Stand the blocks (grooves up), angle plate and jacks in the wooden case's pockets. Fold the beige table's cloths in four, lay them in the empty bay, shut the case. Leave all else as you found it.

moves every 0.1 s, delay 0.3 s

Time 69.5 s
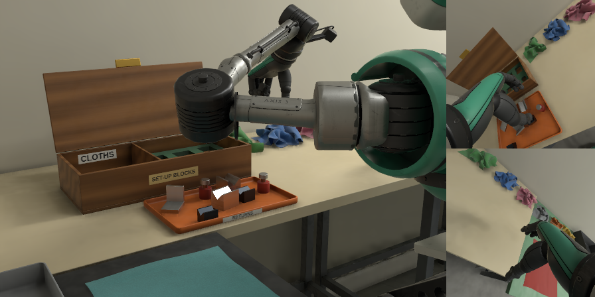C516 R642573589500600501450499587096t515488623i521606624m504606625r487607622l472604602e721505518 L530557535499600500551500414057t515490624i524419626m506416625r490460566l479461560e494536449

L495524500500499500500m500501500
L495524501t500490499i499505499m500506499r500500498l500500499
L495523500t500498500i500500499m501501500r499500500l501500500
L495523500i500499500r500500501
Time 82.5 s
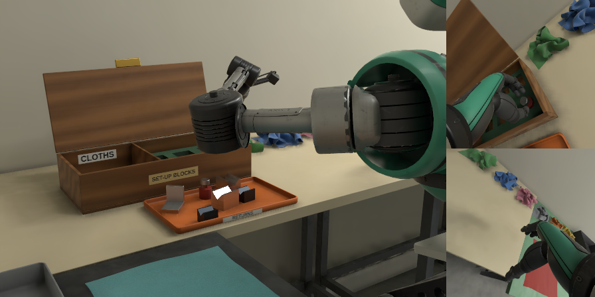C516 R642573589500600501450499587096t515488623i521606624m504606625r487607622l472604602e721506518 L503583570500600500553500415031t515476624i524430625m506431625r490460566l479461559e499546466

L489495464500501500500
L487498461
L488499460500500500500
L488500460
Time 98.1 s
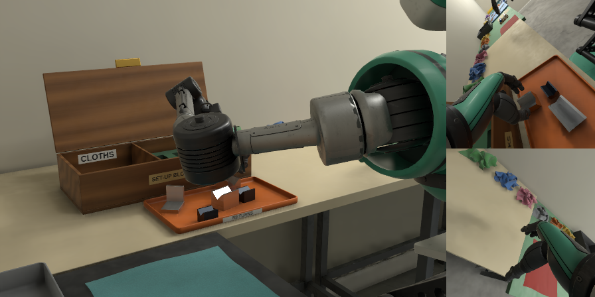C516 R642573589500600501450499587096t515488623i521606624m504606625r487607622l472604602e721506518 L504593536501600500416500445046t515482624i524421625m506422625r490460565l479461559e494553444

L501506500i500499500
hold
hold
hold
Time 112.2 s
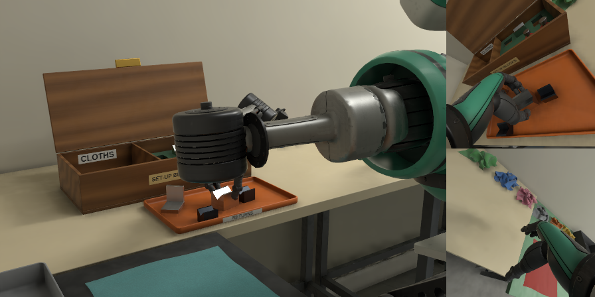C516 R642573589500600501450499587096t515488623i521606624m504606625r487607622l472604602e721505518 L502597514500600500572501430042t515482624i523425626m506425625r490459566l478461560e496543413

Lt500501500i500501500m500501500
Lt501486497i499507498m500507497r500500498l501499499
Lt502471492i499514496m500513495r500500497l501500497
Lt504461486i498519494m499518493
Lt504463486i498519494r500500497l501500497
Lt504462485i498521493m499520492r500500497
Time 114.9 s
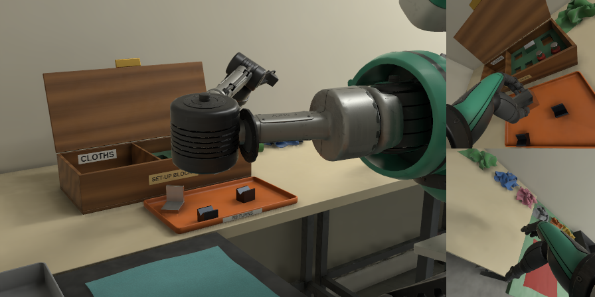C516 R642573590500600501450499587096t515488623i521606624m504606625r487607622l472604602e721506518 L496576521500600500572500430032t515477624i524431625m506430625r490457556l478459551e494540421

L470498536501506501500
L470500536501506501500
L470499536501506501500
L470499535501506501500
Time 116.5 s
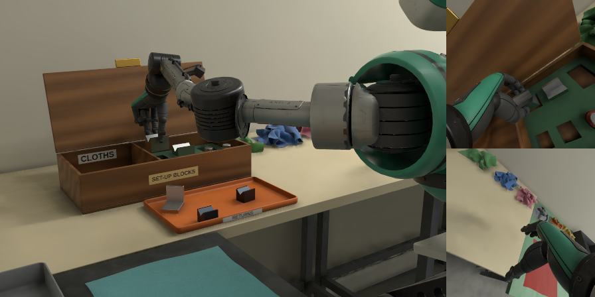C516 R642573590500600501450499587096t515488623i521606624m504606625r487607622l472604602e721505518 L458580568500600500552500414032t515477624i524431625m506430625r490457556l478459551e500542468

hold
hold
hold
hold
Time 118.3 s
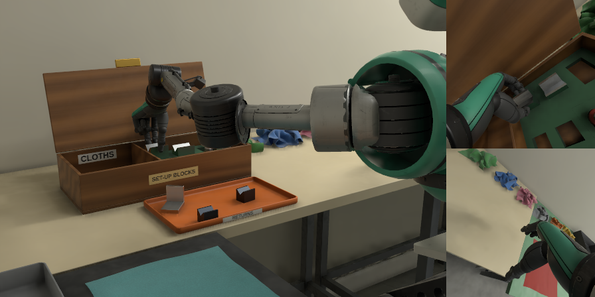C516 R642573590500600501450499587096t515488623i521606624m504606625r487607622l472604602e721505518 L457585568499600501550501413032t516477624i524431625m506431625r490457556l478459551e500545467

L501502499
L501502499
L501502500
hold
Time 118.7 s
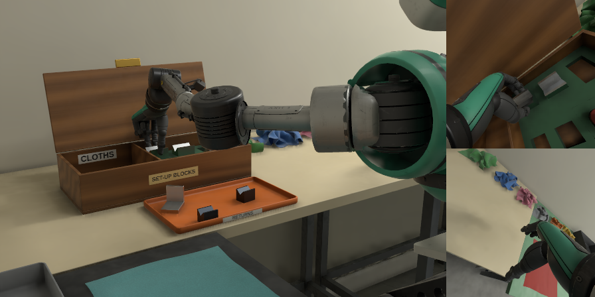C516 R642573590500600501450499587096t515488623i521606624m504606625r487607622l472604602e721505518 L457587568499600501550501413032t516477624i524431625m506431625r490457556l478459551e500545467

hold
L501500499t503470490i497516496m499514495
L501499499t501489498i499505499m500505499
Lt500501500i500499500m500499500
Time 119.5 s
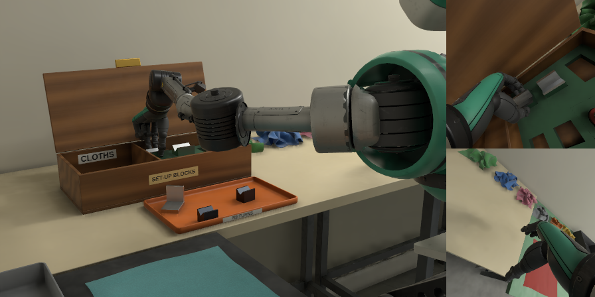C516 R642573589500600501450499587096t515488623i521606624m504606625r487607622l472604602e721505518 L457588568498600501550501413034t516478624i524429626m506429626r490457556l478459551e500546467

L500498499i500497499m500497499
L500494499
L500487499i500501500
L501480499t500501500m500500501r500501502l500501501
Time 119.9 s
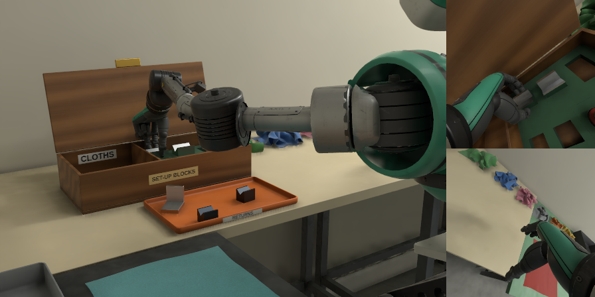C516 R642573589500600501450499587096t515488623i521606624m504606625r487607622l472604602e721505518 L457588568499600501550501413040t516481624i524426626m506427626r490457556l478459551e500546467

L503473498t500499500m500501500r500502504l500501503
L507468495i499500500r500504505
L514472489500499500500t499498500r500502506l501501506e493489486
L523483482499498500500r500500504l501500504e490493475
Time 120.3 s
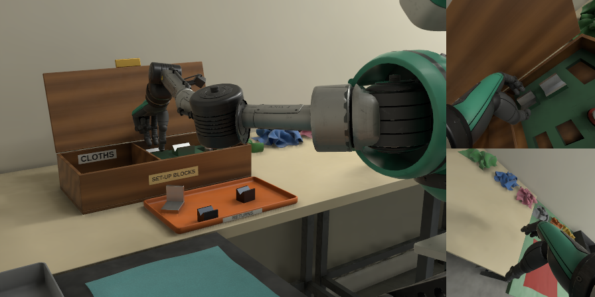C516 R642573589500600501450499587096t515488623i521606624m504606625r487607622l472604602e721506518 L458582568498600501550501413042t516483624i525426625m507425626r490457557l478459551e499544467

L530494477499498499500r500499503l500500503e489498468
L534500474499497499500r500500502l500500502
L536501473500497499500r500500502
L537502472500497499500r500500502
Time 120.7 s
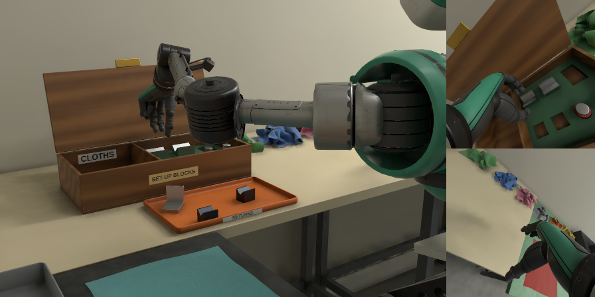C516 R642573589500600501450499587096t515488623i521606624m504606625r487607622l472604602e721505518 L464573563498600500552501414040t515481624i524426625m506426625r490460563l479460557e497541461

L537502472499497499500
L537502473499497499500l501501501
L537502473499497499500
L537502472499497499500
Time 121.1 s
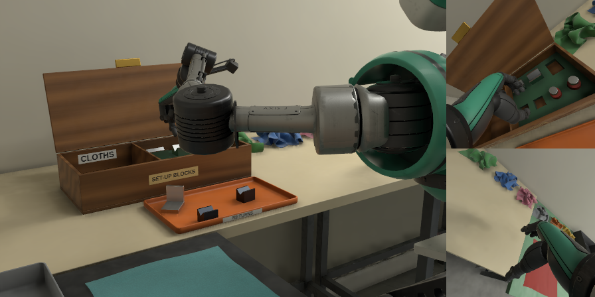C516 R642573589500600501450499587096t515488623i521606624m504606625r487607622l472604602e721506518 L478574552498600501555502417040t515481624i524426625m506426625r490460566l478460559e493542448

L537502472499497499500
L537502473499497499500e500496482
L536504474499497499500
L534506474499497499500
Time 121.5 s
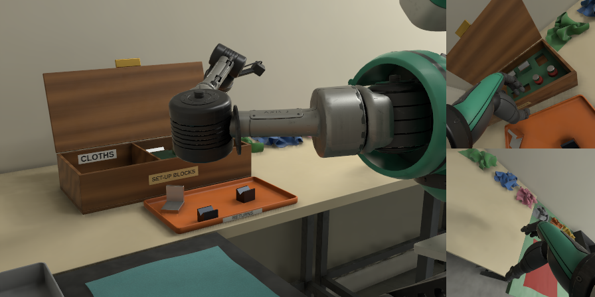C516 R642573589500600500450499587096t515488623i521606624m504606625r487607622l472604602e721506518 L493574541498600501559502419040t515481624i524426625m506426625r490460566l479461560e493542438

L529514476
L522524480500499499500
L515534484
L510540486
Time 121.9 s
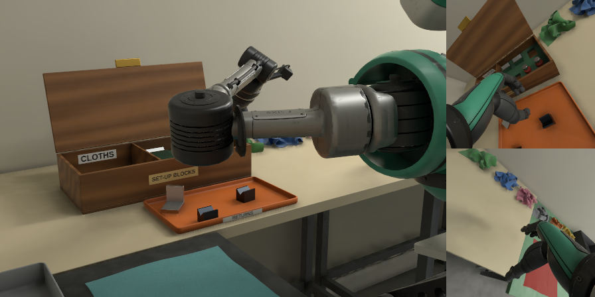C516 R642573589500600500450499587096t515488623i521606624m504606625r487607622l472604602e721505518 L507576530499600501563501422040t515481624i524426625m506426625r490460566l479461560e493541431

L507539490
L504534494499500500500
L502525497
L500517499
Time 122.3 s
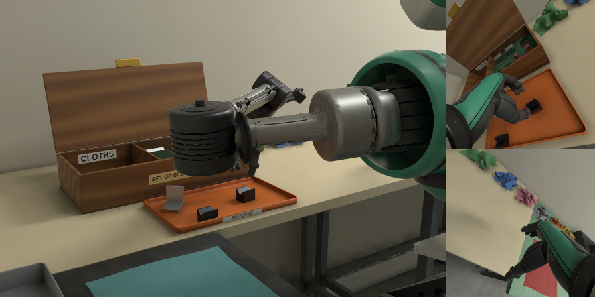C516 R642573589500600501450499587096t515488623i521606624m504606625r487607622l472604602e721505518 L513590524500600501563501422040t515481624i524426625m506426625r490460566l479461560e493544425

L500509500
hold
hold
hold
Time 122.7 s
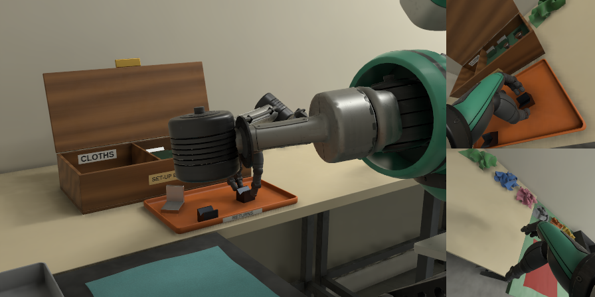C516 R642573589500600501450499587096t515488623i521606624m504606625r487607622l472604602e721505518 L513599523500600500563500422040t515481624i524426625m506426625r490460566l479461560e494546424

Lt500495500i500505500m500505500
hold
Lt500495500i500505500m500505500
Lt500496500i500505500m500505500
Lt500496500i500505500m500505500
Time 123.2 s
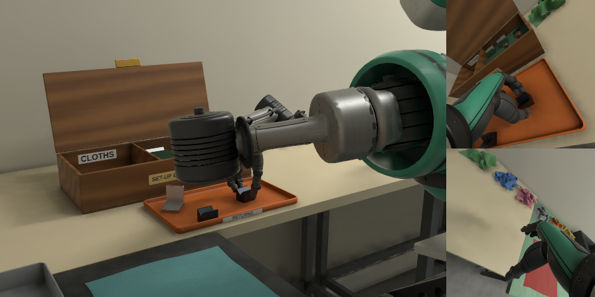C516 R642573589500600501450499587096t515488623i521606624m504606625r487607622l472604602e721505518 L514600523500600500563500422035t515479624i524428625m506428625r490460566l479461560e494547424

Lt500496500i500505500m500505500
Lt500499500i500501500m500501500
Lt501489497i499505498m500505498r500500499l500499499
Lt502478493i499510497m499509496r500500497l500500497
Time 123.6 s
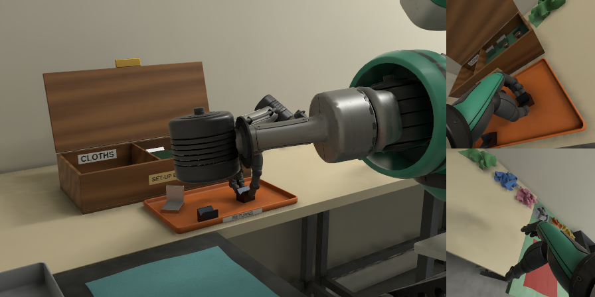C516 R642573589500600501450499587096t515488623i521606624m504606625r487607622l472604602e721505518 L513599523500600500563500422026t515475625i524434626m507434626r490460566l479461560e494547424

Lt503471489i498513495m499513494
Lt502473490i498513496r500500497l501500497
Lt502473490i498515495m499514494r500500497l501499497
hold
Lr500500497l500500498
Lr500500497l500500498
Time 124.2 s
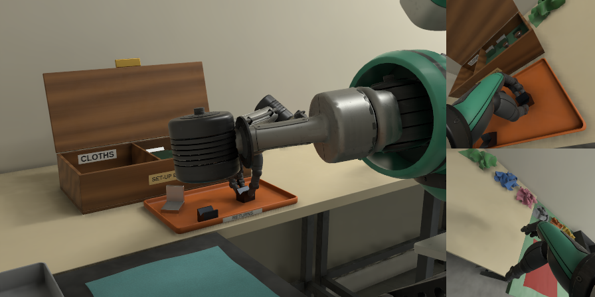C516 R642573589500600501450499587096t515488623i521606624m504606625r487607622l472604602e721505518 L514600523500600500563500422022t515472624i523435625m506435625r490460563l479461557e494547424

hold
L500496500r500499497l500499498
L500491500
L499482501
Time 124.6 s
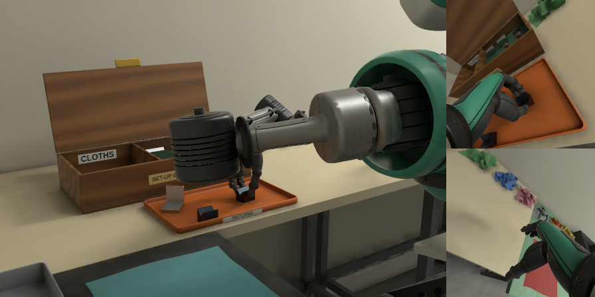C516 R642573589500600501450499587096t515488623i521606624m504606625r487607622l472604602e721505518 L513600523500600500563500422022t515472624i524435625m506435625r490460559l479460553e494547424

L498474502
L494465507r499499499l500499499e498489505
L489459511
L486456514
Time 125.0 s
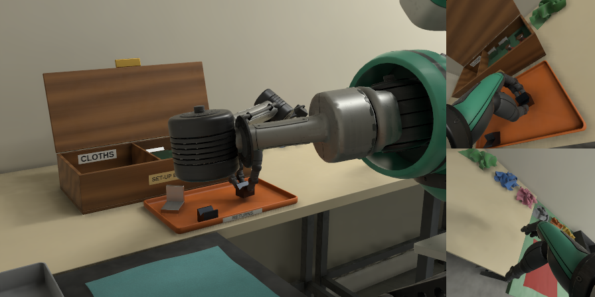C516 R642573589500600501450499587096t515488623i521606624m504606625r487607622l472604602e721505518 L513595523500600500563500422022t515472624i524435625m506435625r490459557l479459552e494546424

L485459515
L481467519500501500500
L476476523501503500500
L471487527501504500500
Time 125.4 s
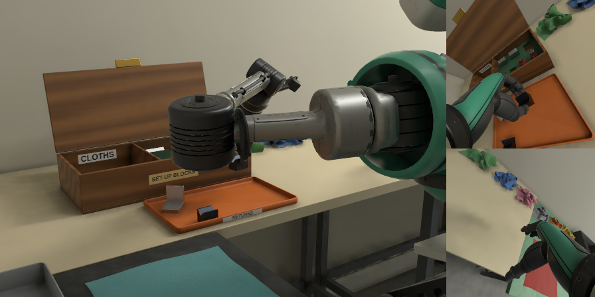C516 R642573589500600501450499587096t515488623i521606624m504606625r487607622l472604602e721506518 L509580527499600500563500422022t515472624i524435625m506435625r490458556l478458551e493542427

L467495530501505500500
L466499532500505500500
L466500532500506500500e501499523
L467501531501505501500e502498523
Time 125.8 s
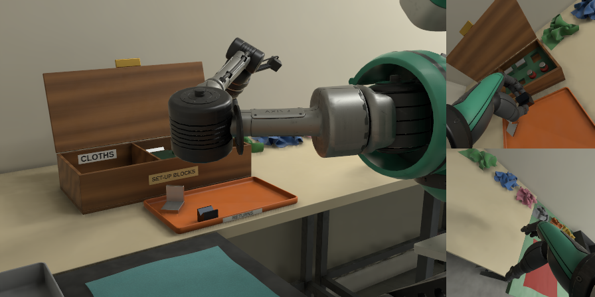C516 R642573589500600501450499587096t515488623i521606624m504606625r487607622l472604602e721506518 L499571537500600500560500420022t515472624i524435625m506435625r490458556l478458551e493541434

L468503529501505501500
L475513523501504501500
L483523516
L491529507501501501500
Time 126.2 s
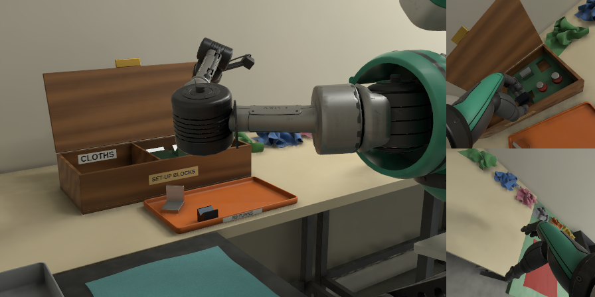C516 R642573589500600501450499587096t515488623i521606624m504606625r487607622l472604602e721505518 L485572550500600500554500416022t515472624i524435625m506435625r490458556l478458551e493541444

L497527502
L500520499
L501513499
L500506500
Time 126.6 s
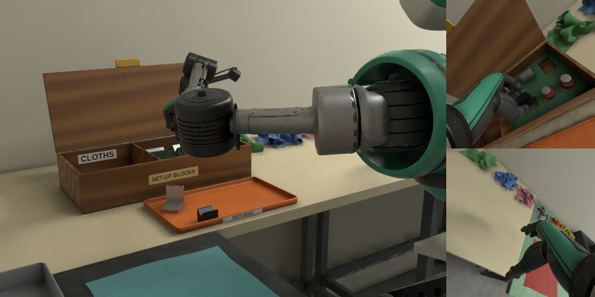C516 R642573590500600501450499587096t515488623i521606624m504606625r487607622l472604602e721505518 L479581556500600500550500414022t515472624i524435625m506435625r490458556l478458551e494543450

L500502500
hold
hold
hold
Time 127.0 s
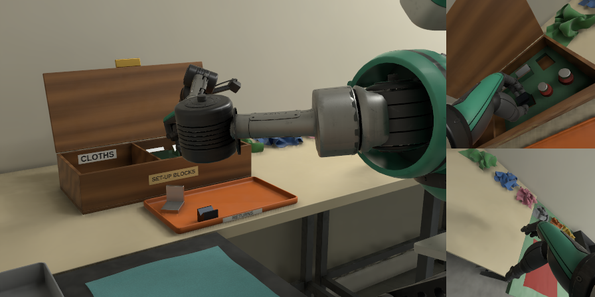C516 R642573589500600501450499587096t515488623i521606624m504606625r487607622l472604602e721505518 L479586556500600500551500414022t515472624i524435625m506435625r490458556l478458551e494546449

L501499500
L501501501
L500503501
L500504500
L500504499
L500504499
L500504499
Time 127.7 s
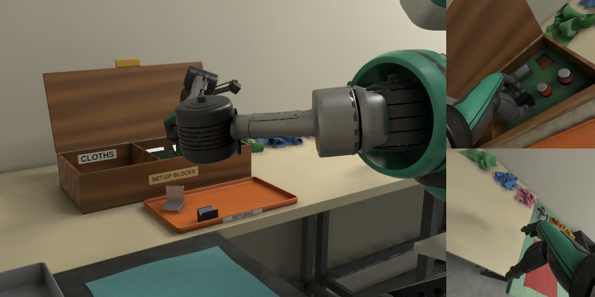C516 R642573589500600501450499587096t515488623i521606624m504606625r487607622l472604602e721505518 L479587556500600500551500414022t515472624i524435625m506435625r490458556l478458551e494546449

L500504500
L500505500
L500505500
L500504500
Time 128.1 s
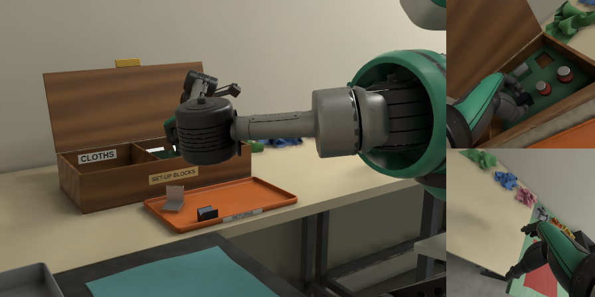C516 R642573589500600501450499587096t515488623i521606624m504606625r487607622l472604602e721505518 L479589556500600500551500414022t515472624i524435625m506435625r490458556l478458551e494547449

L500502500
hold
hold
L500499500
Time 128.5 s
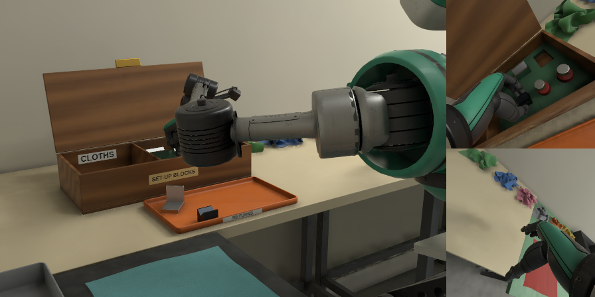C516 R642573589500600501450499587096t515488623i521606624m504606625r487607622l472604602e721505518 L479591556500600500551501414022t515472624i524435625m506435625r490458556l478458551e494547449

hold
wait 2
L500500500t501477492i498513496m500512495r500499500
Lt500490498i499505499m500505499
Lt500501500i500499500m500499500r500501500
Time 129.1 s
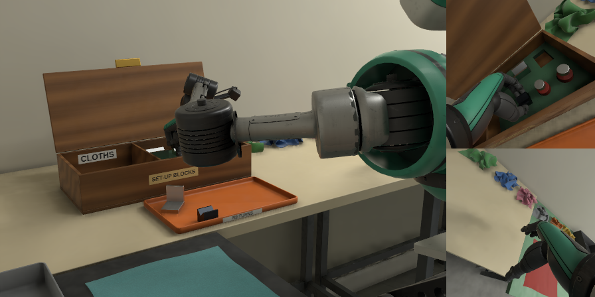C516 R642573589500600501450499587096t515488623i521606624m504606625r487607622l472604602e721505518 L479591556500600500551500414022t515472624i524435625m506435625r490458556l478458551e494547449

Lt500501500r500501500
Lt500502500i500498500m500499500
Lt500502500i500498500m500498500
Lt500505500i500496500m500496500
Lt500507500i500495500m500494499r500501502l500501501
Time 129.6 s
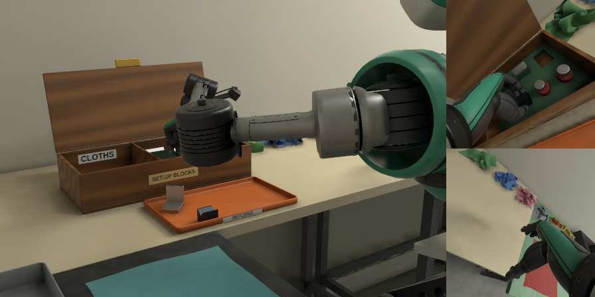C516 R642573589500600501450499587096t515488623i521606624m504606625r487607622l472604602e721505518 L479591556500600500551500414025t515473624i524433625m506433625r490459556l478458551e494547449

Li500497500r500501506l500502505
Lt501505500m500499500r500501505l500501504
Ll501501506
Lm501499501r500500505l501501505
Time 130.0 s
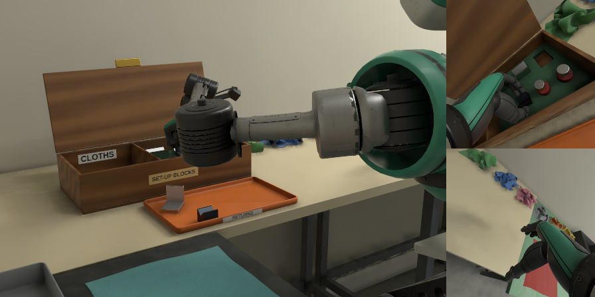C516 R642573589500600501450499587096t515488623i521606624m504606625r487607622l472604602e721505518 L479591556500600500551500414033t515477624i524429625m506429625r490459557l478459551e494547449

Lt500495500i500502500m501500500r500500504
Lt501490499i500504499m500502499r500499500l500500499
Lt501488499i500505499m500504499r500500497l501500497
Lt500502500i500498500m500500501r500500501l500500501
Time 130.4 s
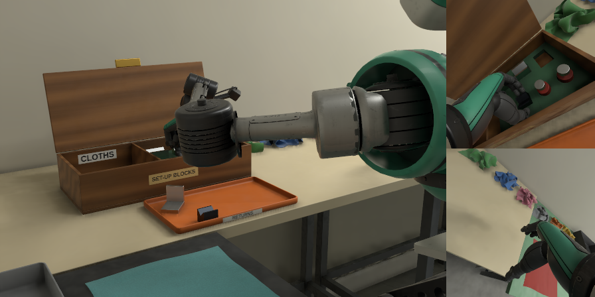C516 R642573589500600501450499587096t515488623i521606624m504606625r487607622l472604602e721505518 L479591556500600500551500414038t515480624i524428625m506428625r490460563l479461558e494547449

Lt499507501m500498501r500500502l500500502
Lt499508501r500500502l500500502
L499500501t499506501r500500501
Lr500500501
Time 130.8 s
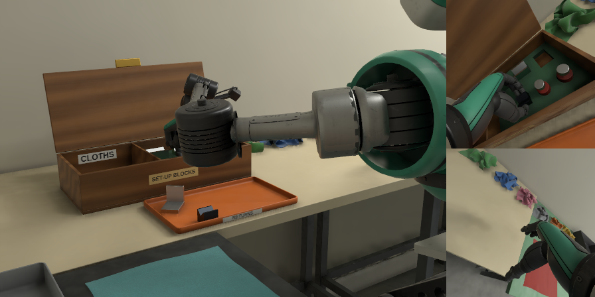C516 R642573589500600501450499587096t515488623i521606624m504606625r487607622l472604602e721505518 L479591556500600500551500414027t516473623i524431625m506430625r490460563l479461557e494547449

L500501500
hold
hold
L500498499
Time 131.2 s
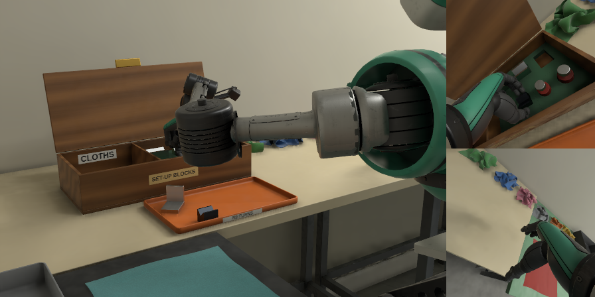C516 R642573589500600501450499587096t515488623i521606624m504606625r487607622l472604602e721505518 L479590556500600500551500414037t515480624i524428625m506427625r490460565l479461559e494547449

L500494499t500501500
L500485500
L501475499t500498500
L501466498
L502463494t501500500i500498500m500499500
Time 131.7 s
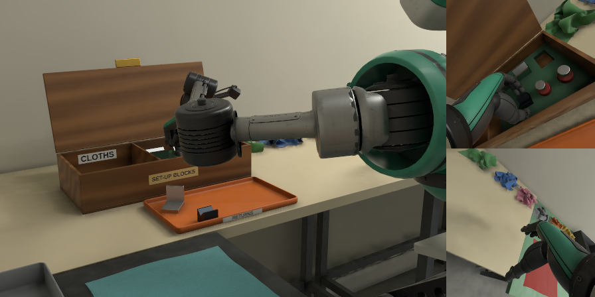C516 R642573589500600501450499587096t515488623i521606624m504606625r487607622l472604602e721505518 L479589556500600500551500414038t515481625i524428625m506427625r490460566l479461559e494547449

L504470484
L506482472t500501500i500499500
L507493462
L509499456
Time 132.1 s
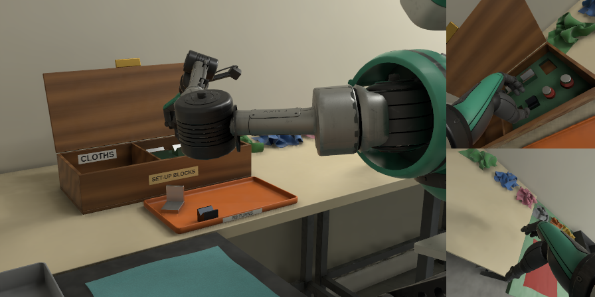C516 R642573589500600501450499587096t515488623i521606624m504606625r487607622l472604602e721505518 L479576554499600501551501414038t515480625i524427625m506427625r490460566l479461559e494544449

L510502453500499499500
L510502453
L510503454499499499500
L510502454499499500500
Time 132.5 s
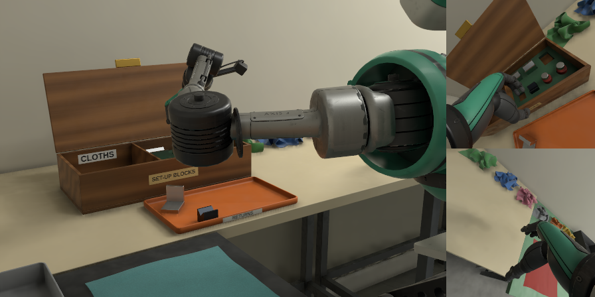C516 R642573589500600501450499587096t515488623i521606624m504606625r487607622l472604602e721505518 L482573539499600501551501414039t515480625i524426625m506426625r490460566l479461559e493543436

L510502453
L510503453
L510505455
L509508458499499499500e522491458
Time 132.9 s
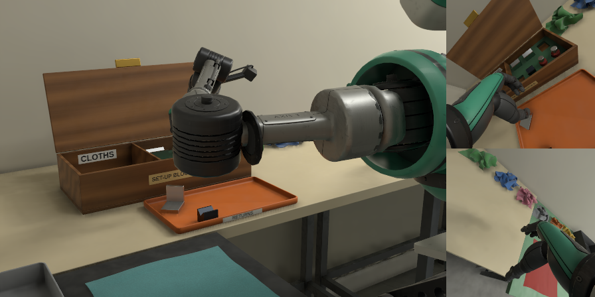C516 R642573589500600500450499587096t515488623i521606624m504606625r487607622l472604602e721505518 L486574521499600501552501415039t515480625i524426625m506426625r490460566l479461559e495540417

L507518464
L506528471
L505538477
L504541481
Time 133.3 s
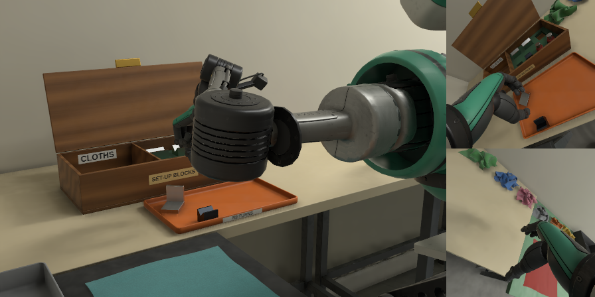C516 R642573589500600501450499587096t515488623i521606624m504606625r487607622l472604602e721505518 L490577503499600501553501415039t515480625i524426625m506426625r490460566l479461559e503536398

L502537487500500500500
L501530493
L500521498
L500514500
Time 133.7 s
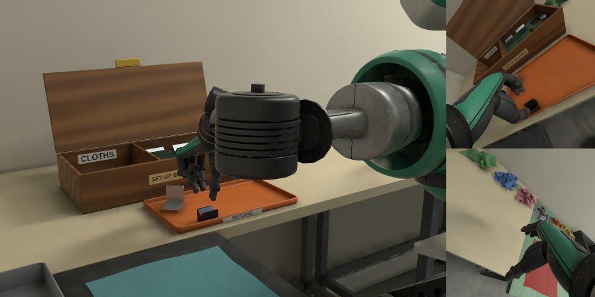C516 R642573589500600501450499587096t515488623i521606624m504606625r487607622l472604602e721505518 L492592494500600500553500415039t515480625i524426625m506426625r490460566l479461559e510533389

hold
hold
hold
Lt500496500i500502500m500503500
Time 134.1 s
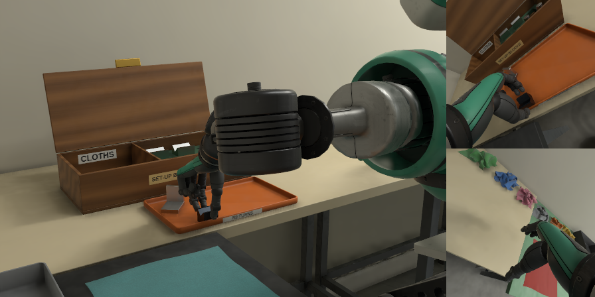C516 R642573589500600501450499587096t515488623i521606624m504606625r487607622l472604602e721505518 L492600493500600500553500415039t515480625i524426625m506426625r490460566l479461559e511533389

Lt500494500i500504500m500505500
L500500500i500504500m500505500
Lt500495500i500504500m500505500
Lt500500499i500504500m500505500
Lt500501500i500504500m500505500
